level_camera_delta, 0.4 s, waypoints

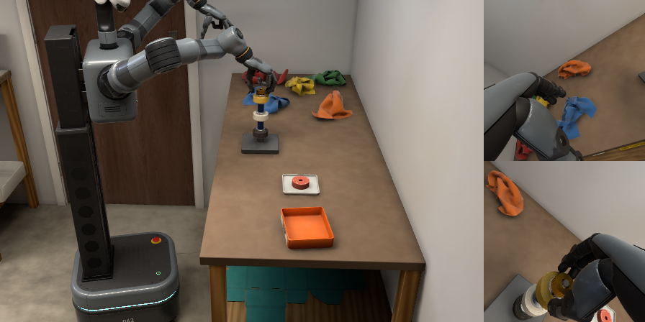R 66 700 1812, 0 100 2, 100 0 4, 41, tips 17 18 124, 26 76 125, 6 75 124, -13 40 66. L -103 582 2079, 0 100 0, -98 0 -18, 96, tips 17 13 122, 29 -106 123, 6 -107 125, -13 -40 67. Camera 934, 0 48 88, 100 0 0

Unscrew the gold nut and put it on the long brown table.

R503500501499594500501t500499500i500501500m500500500r500500500 L500500501t500500500r500500501
